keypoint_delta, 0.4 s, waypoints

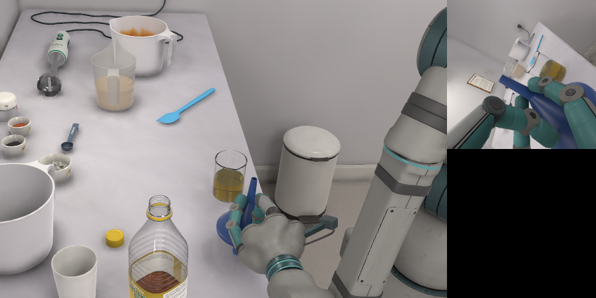R 106 649 827, -22 0 97, -1 100 0, 29, tips 0 33 120, 17 11 182, -17 10 182. Camera 776, 4 55 83, 100 -8 0

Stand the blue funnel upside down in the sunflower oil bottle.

R495456495511519502483481495t500500501i494499498m506499498
